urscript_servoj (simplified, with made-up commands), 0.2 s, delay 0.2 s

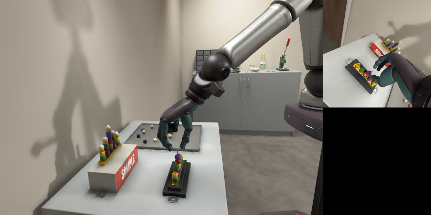R joints -34 38 -16 88 -9 21 30, 636 210 103, 0 0 -100, 100 3 0, 20, tips 15 29 124, 24 64 125, 6 64 126, -10 41 64, -22 40 59. Torso joints 634. Base. Camera 691 768 365, -3 -96 -26, -100 5 -5
servoj([-0.5900, 0.6595, -0.2848, 1.5306, -0.1613, 0.3649, 0.5233])
rq_move(203)
set_thumb([0.015, 0.029, 0.124])
set_index([0.024, 0.064, 0.125])
set_middle([0.006, 0.064, 0.126])
set_ring([-0.010, 0.041, 0.064])
set_little([-0.022, 0.040, 0.059])
set_torso([0.634])
set_base([0.000, 0.000, 0.0000])

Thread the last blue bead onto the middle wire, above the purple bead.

servoj([-0.0988, 0.6430, 0.0815, 1.5208, -0.0944, 0.3336, 0.0440])
rq_move(202)
set_middle([0.006, 0.064, 0.125])
set_ring([-0.010, 0.040, 0.066])
